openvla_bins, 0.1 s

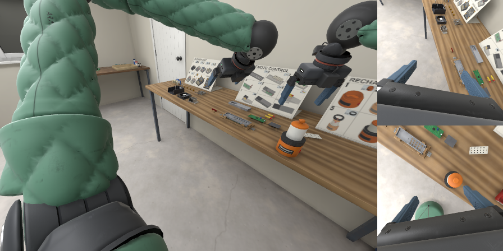R 384 -85 456, 3 68 74, 100 3 -7, 110. L 146 -181 549, -17 19 97, 97 -13 20, 110. Base. Camera 426, -1 -84 -54

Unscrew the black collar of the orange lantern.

131 129 132 131 159 148 255 147 138 123 141 154 145 255 128 128 128
